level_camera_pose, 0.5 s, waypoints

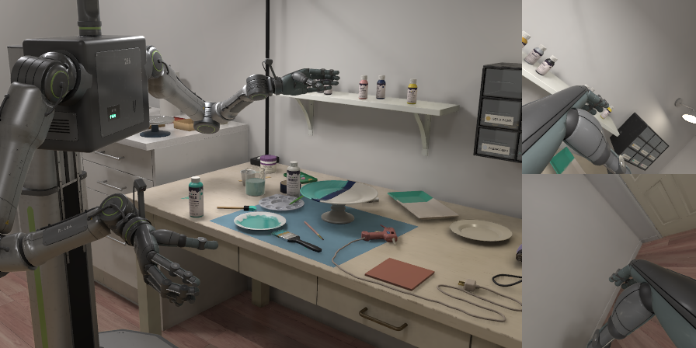R -114 469 1017, 97 20 -15, -19 18 -97, 114, tips 18 -13 147, 25 124 148, 5 125 149, -15 125 145, -33 123 122. L 231 215 1971, 87 5 -50, -50 20 -84, 114, tips 18 13 147, 25 -124 148, 5 -124 149, -15 -125 145, -33 -123 122. Camera 682, 0 27 96, 100 0 0
R471617504597520485481518403114t500500500i500500500m500500500r500500500l500500500 L558554743587505450450520416114t500500500i500500500m500500500r500500500l500500500

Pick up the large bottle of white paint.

R471595504597520485481518403114 L558531743587505450450520416114
